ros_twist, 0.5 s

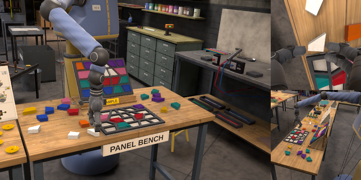R 900 -577 42, -2 0 -100, -89 45 1, 46, tips 0 -35 159, 15 34 160, -15 33 160. Base. Camera 1918 -1290 693, -68 65 -34, 68 74 6

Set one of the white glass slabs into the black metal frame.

twist: {linear: {x: -0.001, y: 0.002, z: -0.036}, angular: {x: 0.00, y: 0.00, z: -0.02}}
gripper: {position: 0.046}
thumb: {thumb_x: 0.000, thumb_y: 0.000, thumb_z: 0.000}
index: {index_x: 0.000, index_y: 0.000, index_z: 0.000}
middle: {middle_x: 0.000, middle_y: 0.000, middle_z: 0.000}
cmd_vel: {linear: {x: 0.000, y: 0.000}, angular: {z: 0.000}}
